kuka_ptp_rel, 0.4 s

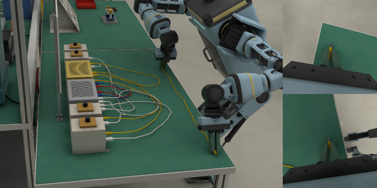R joints 126 10 -111 123 -87 93 21, 320 -93 15, 0 -42 -91, -100 0 0, 8. L joints 140 106 -119 104 -123 82 -86, 316 699 15, 0 43 -91, 100 1 0, 8. Torso joints 361. Base. Camera 872 1876 868, -20 -87 -45, -98 20 5

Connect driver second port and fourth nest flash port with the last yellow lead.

R: PTP_REL {A1 1.58, A2 0.94, A3 1.39, A4 0.69, A5 1.45, A6 0.95, A7 -1.37}
R: GRIP(0.3)
L: PTP_REL {A1 3.43, A2 0.78, A3 1.33, A4 2.59, A5 0.08, A6 4.64, A7 -2.92}
L: GRIP(0.2)
SET_torso({t1 0.8})
